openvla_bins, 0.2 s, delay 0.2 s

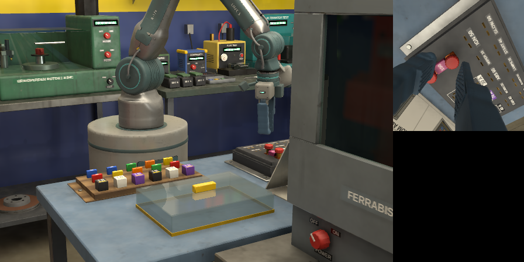R 214 -9 1614, 4 95 30, 37 -30 88, 31. Base. Camera 499, 0 -97 -24

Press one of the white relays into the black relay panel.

121 132 125 125 128 129 88 128 128 128
